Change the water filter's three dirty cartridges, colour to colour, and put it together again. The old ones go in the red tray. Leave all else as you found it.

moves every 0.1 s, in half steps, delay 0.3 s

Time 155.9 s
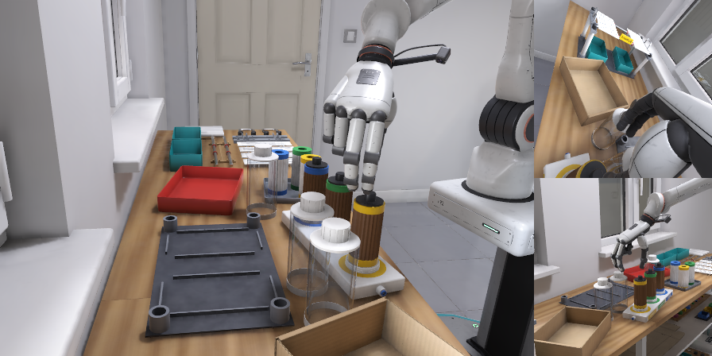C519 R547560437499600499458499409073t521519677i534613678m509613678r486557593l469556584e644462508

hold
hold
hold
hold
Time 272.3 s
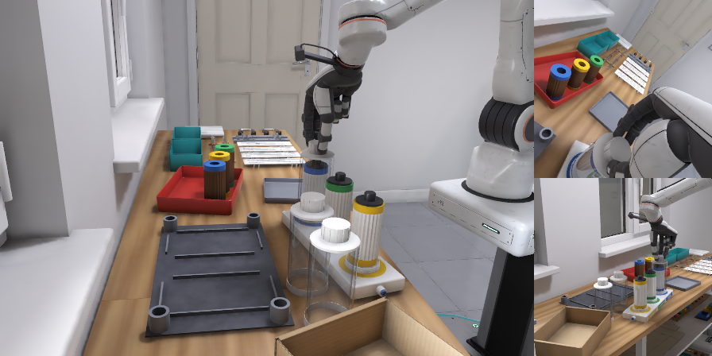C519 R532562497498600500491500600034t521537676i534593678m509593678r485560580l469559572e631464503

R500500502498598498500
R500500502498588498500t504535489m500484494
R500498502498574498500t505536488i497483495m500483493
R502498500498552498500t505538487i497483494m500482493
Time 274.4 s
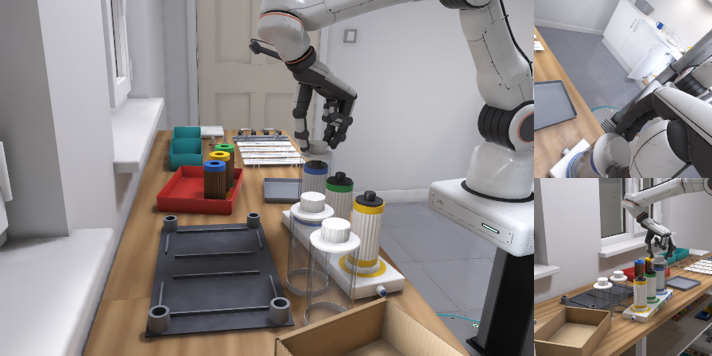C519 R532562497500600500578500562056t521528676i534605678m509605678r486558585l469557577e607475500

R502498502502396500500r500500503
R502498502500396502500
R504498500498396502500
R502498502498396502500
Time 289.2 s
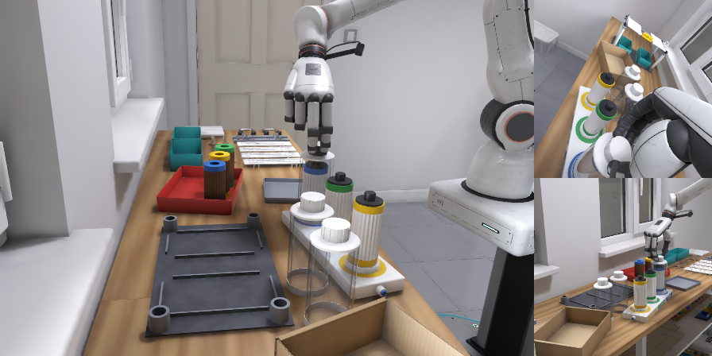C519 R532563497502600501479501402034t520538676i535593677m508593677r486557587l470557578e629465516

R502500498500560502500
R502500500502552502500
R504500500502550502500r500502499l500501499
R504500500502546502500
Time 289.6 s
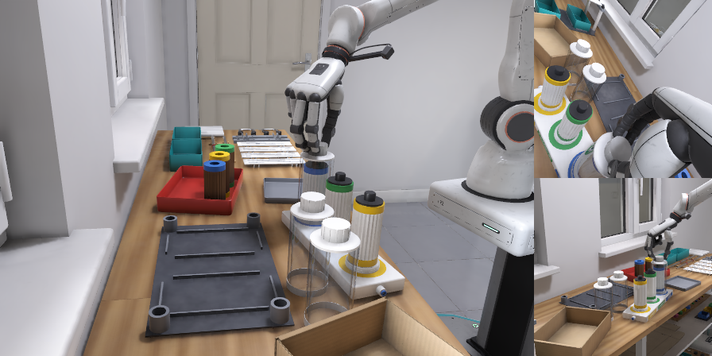C519 R532563497502600499427501432034t520538676i535593677m508593677r486558582l470558575e647462512

R502502500502540502500
R502502500502536500500t508547481r499502499
R502502500502536500500
R502502500502536500500
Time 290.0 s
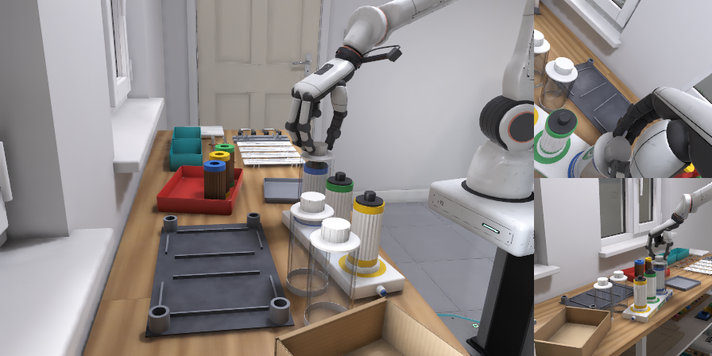C519 R532563497501600499407500464034t520538676i535593677m508593677r486560580l469560573e657462512

R502502500502536500500
R502504500502536500500
R502504500502536500500
R502504502502536500500
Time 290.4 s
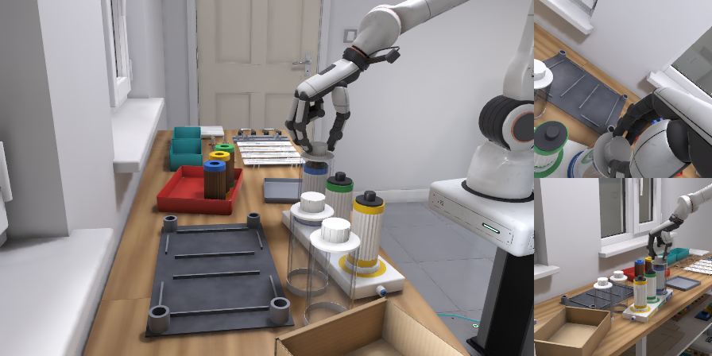C519 R532563497500600499400500490034t520538676i535593677m508593677r485561579l469560572e661462512

R502504502502538500500
R502506502504544498500
R500506502504556498500
R500506502502564500500
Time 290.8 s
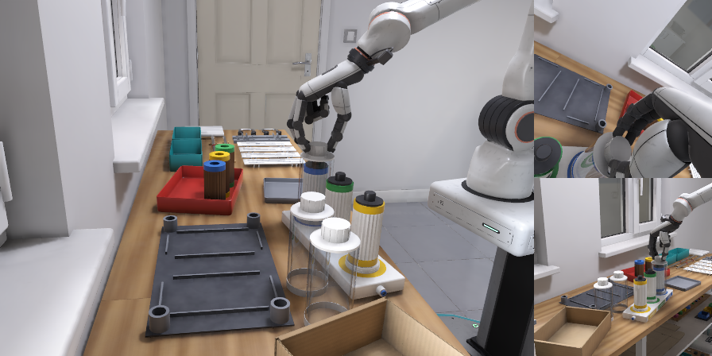C519 R532563497500600498402500517034t521538676i535593677m508593677r485561579l469560572e661462514

R502508502502574500500
R500508502502586498500
R500508502502592498500
R500510502502594498500
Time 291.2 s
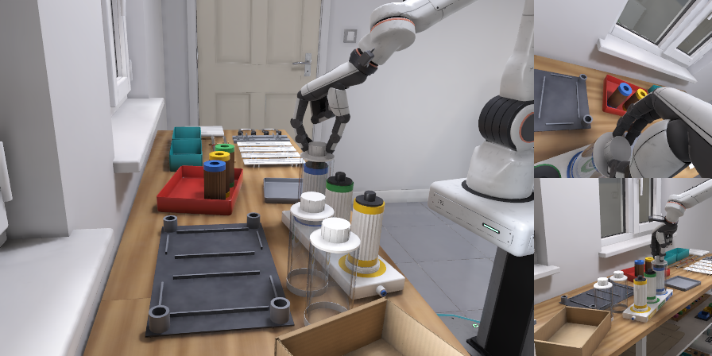C519 R532563497499600499416500554034t521538676i535593677m508593677r485561579l469560572e655462513

R500510502502594496500
R500512502502594496500
R500512502502594496500
R502512502502596496500
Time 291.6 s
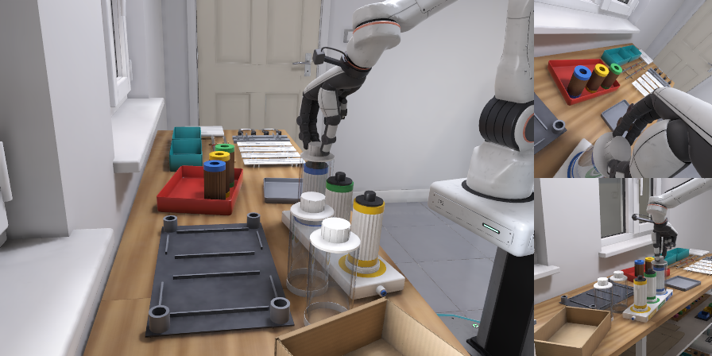C519 R532564497498600499467500594033t521538676i535593677m508593677r485561579l469560572e638463506

R502512502500596496500t506547481
R502512502500594498500
R502512502500586498500
R504512500498574496500
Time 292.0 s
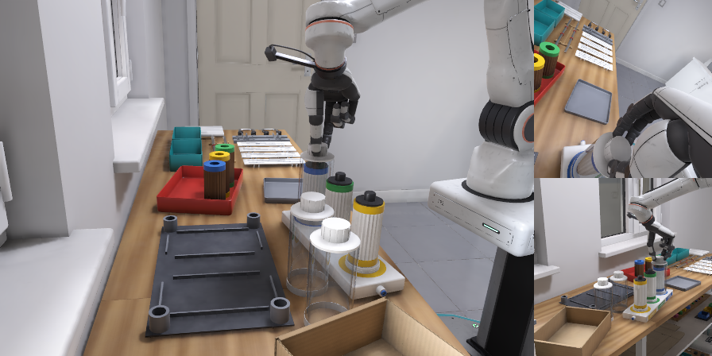C519 R532564497498600500537500593033t520538676i535593677m508593677r485561579l469560572e618469499

R504510500498560496500t514546482i495479493m499475490
R506510497498546498500t513546482m499475490
R506510495498528498500
Rt521545483m498474489
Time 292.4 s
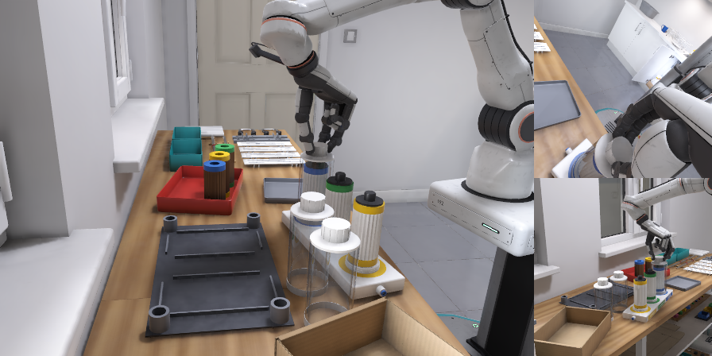C519 R531564498499600501584500554032t513539675i536591677m509594678r485561579l469560572e604476500

Rt519545484m498475490
hold
Rt517540487i496484494m498477491
R505506493498504500500t508519496i498493498m499489497
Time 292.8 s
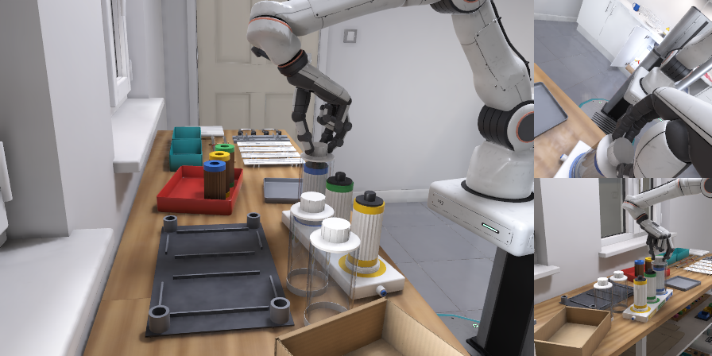C519 R531564498500600501593499536030t506540674i535588677m510595678r485561579l469560572e601478501

R504500498500500500500t501500500i500501500m500499500
R502498500t500499500m500501500
Rt501499500i500502500m500502500
Rt500499500i500502500m500502500
Rt501497500i500503500m500503500
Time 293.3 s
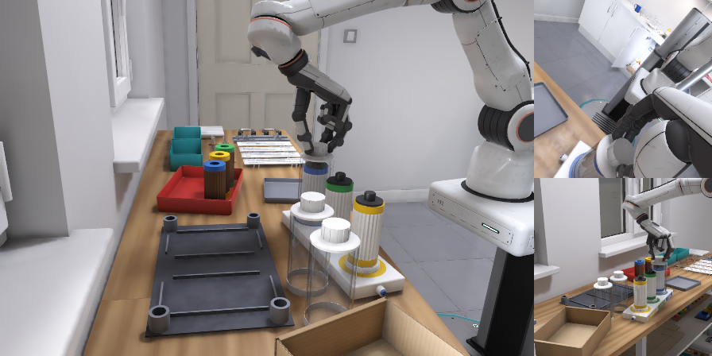C519 R531564498500600502593499538034t505538674i535589677m510596678r485561579l469560572e601478501

R502482500500502500500t508490501i499511501m500508500r500498506l501497504
R502462502498504500500t512487502i500519501m499512500r500498505l500498504
R502456502498486500500t511491502i499513501m499508500r500497509l500499506
R502464502498462500500t507496501m499502500r500500506l500499503
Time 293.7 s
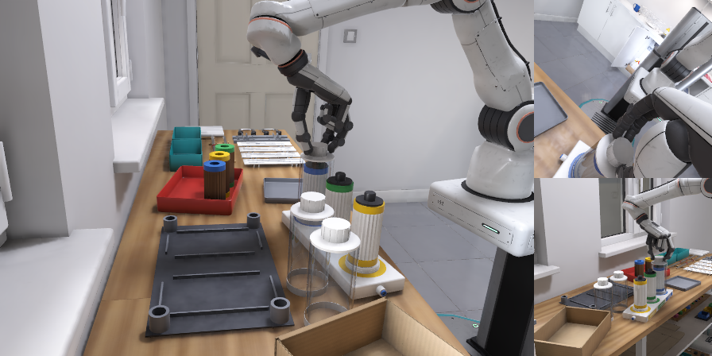C519 R531564498500600502593499537040t506535674i535593677m510600678r485561580l469560573e601478501

R502474498500444500500t504500500i499500500r500500505l502497505
R502480498500434500500r500500503l502498505
R501486484500432500500t502500500r500500503l501499504
R499490468502432500500r500499502
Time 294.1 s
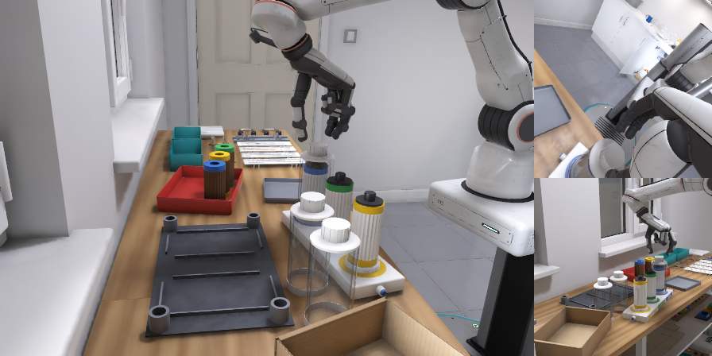C519 R531556498500600500585500552063t519524676i534608678m509609678r486558589l469557579e604476501

R496494450502432502500r500499502l500500501
R495496440500432502500
R494498434500432502500
R492498434500434500500
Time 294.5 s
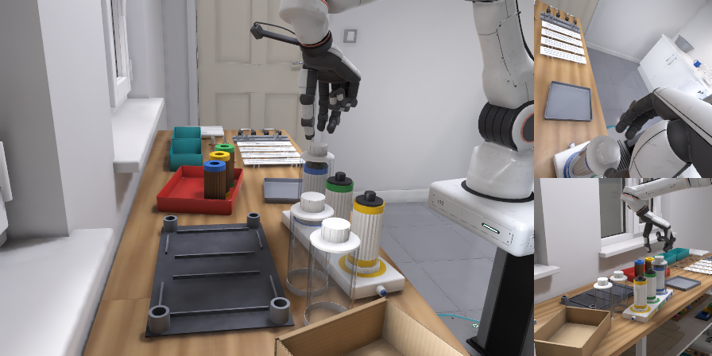C519 R531553493500600500549500587062t521525676i534608678m509608678r486558593l470555584e613471499

R492498434500434500500
R492500434498432502500
R494498434498432502500
R494498434498432502500
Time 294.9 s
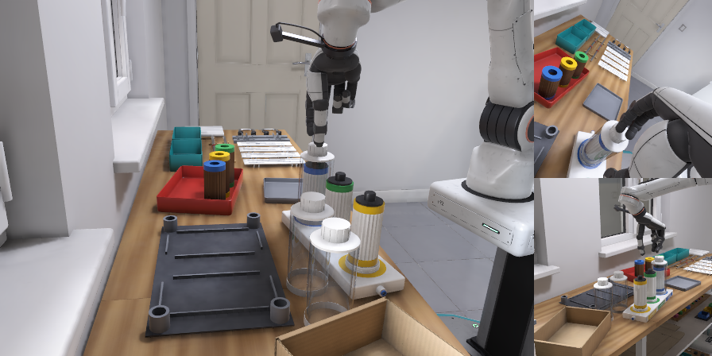C519 R529553481500600501506499600062t521525676i534608678m509608678r486557594l469555584e621468496

R492498434496434502500
R492498434496434500500
R492498436498434500500
R492500434496432502500
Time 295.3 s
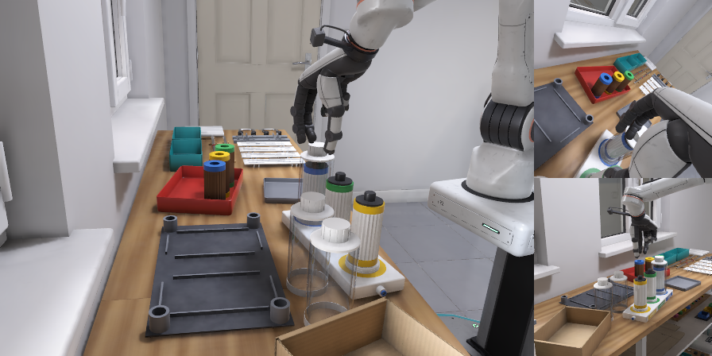C519 R527553465500600501451499587062t521525676i534608678m509608678r486557594l469555584e629466496

R492498434496432502500
R492498436496434500500
R493508440496438500500
R493524446496444502500
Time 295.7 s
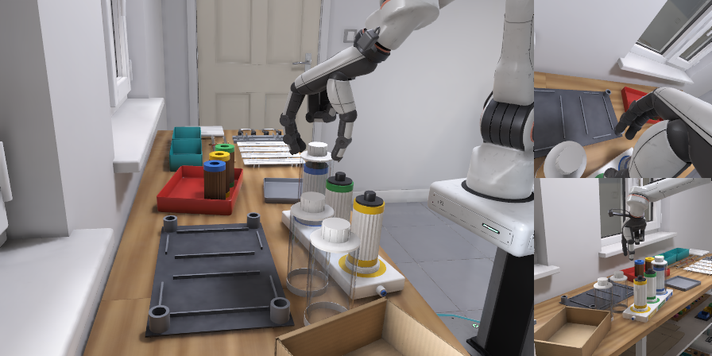C519 R525553450500600501414500552062t521525676i534608678m509608678r486557594l469555584e634464499

R497540464496462502500
R499546486496484500500
R500534498496496500500
R500514502
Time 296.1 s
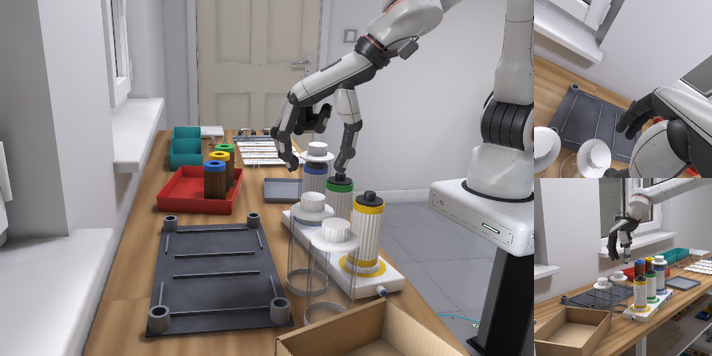C519 R523557437500600502401500510062t521525676i534608678m509608678r486557594l469555584e636464500

hold
hold
hold
hold
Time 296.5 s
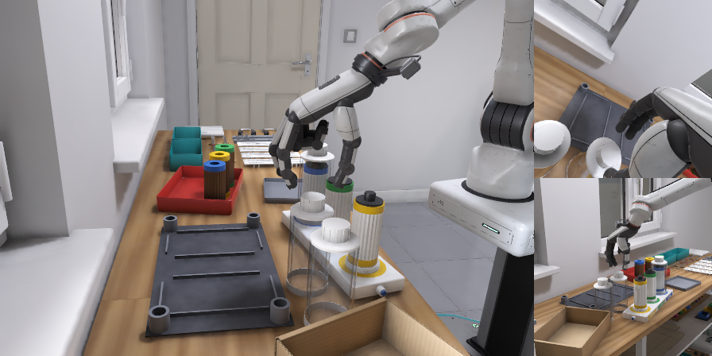C519 R523563436500600500400500506062t521525676i534608678m509608678r486557594l469555584e634464499

R500498504
R498496504
hold
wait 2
R502518502t500503500i500497500m500497500
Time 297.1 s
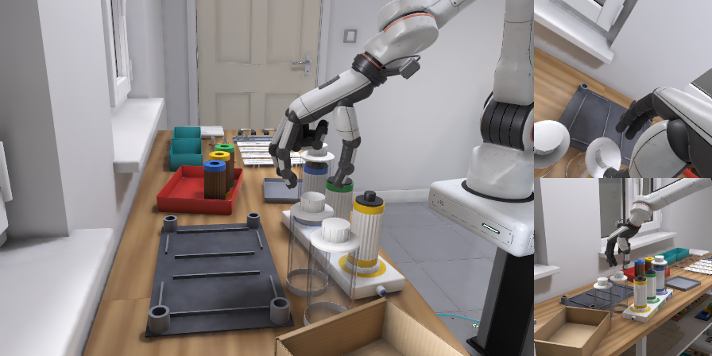C519 R523562436500600500400500506062t521525676i534608678m509608678r486557594l469555584e634464499

R502536500t501509499i499496499m500495499r500500499l501500499
R500544500t500501500i500498500m500498500r500500501l501500501
R500536500t500507499i499496500m500496499r500500499l501500500
R500522502t499498501i500500501m500501501r500500501l500500501
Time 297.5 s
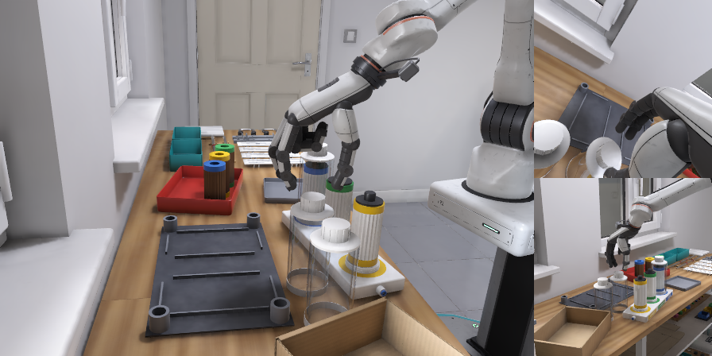C519 R523565436500600500400500507059t521526676i534607678m509606678r486557594l470555584e634464499

Rm500501500
R502498502
hold
hold
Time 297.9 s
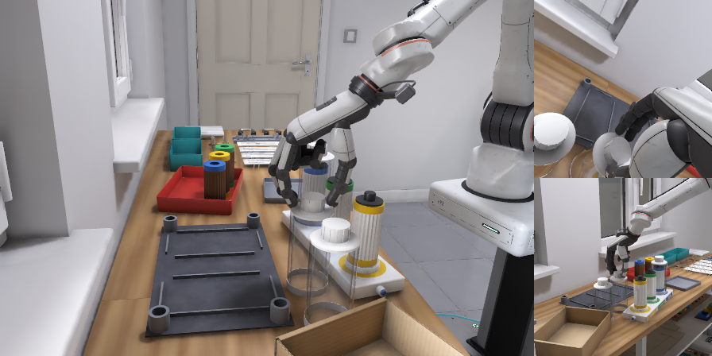C519 R523572436500600500400500506053t521530676i533604678m509604678r486557594l470555585e631465497

hold
R500498502500498500500t500507500i500493500m500495501
R500498502500496500500t500512500i500487500m500489501
Rt500513500i500486500m500488500
Rt500499499i500486499m500487499
R502500502t501502499i500497499m500498499
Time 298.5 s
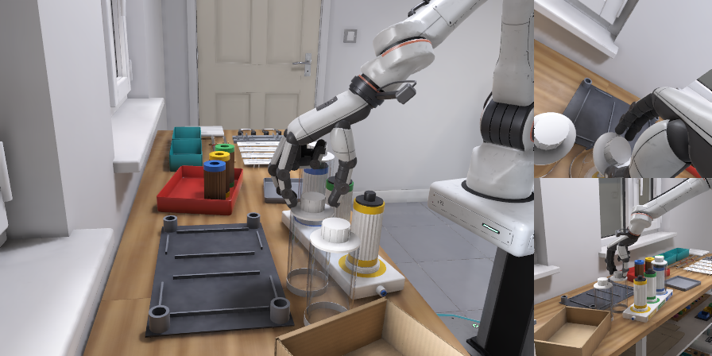C519 R523572436500600500400500506053t521530677i533603679m509604678r486557594l470555585e631465497

R502502502500502500500t502522494i498491497m500493497r500500497l501501498
Rt504543487i497486495m500488494r500500496l501501496
Rt506552480i496476491m499479490r500500496
Rr500500496l501501496
